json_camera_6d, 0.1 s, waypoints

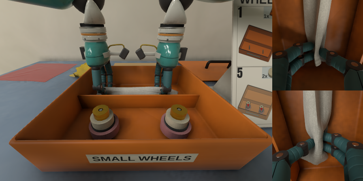R 82 3 326, 0 84 54, 4 -54 84, 10, tips 0 -13 143, 12 14 145, -12 14 145. L -102 -1 330, 0 85 53, -2 53 -85, 8, tips 0 11 143, 12 -15 145, -12 -14 145. Base. Head 0 32. Camera 199, 0 -85 -53
{"right": {"position": [0.082, 0.003, 0.326], "rotation": [-0.999, -0.017, 0.032, 0.036, -0.537, 0.843], "gripper": 0.010, "thumb": [0.000, -0.013, 0.143], "index": [0.012, 0.014, 0.145], "middle": [-0.012, 0.014, 0.145]}, "left": {"position": [-0.102, -0.001, 0.330], "rotation": [1.000, 0.014, -0.015, -0.021, 0.533, -0.846], "gripper": 0.008, "thumb": [0.000, 0.011, 0.143], "index": [0.012, -0.015, 0.145], "middle": [-0.012, -0.014, 0.145]}, "base": [0.000, 0.000, 0.000], "head": [-0.001, 0.560]}

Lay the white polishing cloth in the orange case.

{"right": {"position": [0.082, 0.003, 0.326], "rotation": [-1.000, -0.013, 0.024, 0.027, -0.538, 0.842], "gripper": 0.010, "thumb": [0.000, -0.014, 0.144], "index": [0.012, 0.014, 0.146], "middle": [-0.012, 0.013, 0.145]}, "left": {"position": [-0.102, -0.001, 0.329], "rotation": [1.000, 0.014, -0.015, -0.021, 0.532, -0.846], "gripper": 0.011, "thumb": [0.000, 0.012, 0.144], "index": [0.012, -0.015, 0.146], "middle": [-0.012, -0.015, 0.146]}, "base": [0.000, 0.000, 0.000], "head": [0.001, 0.560]}
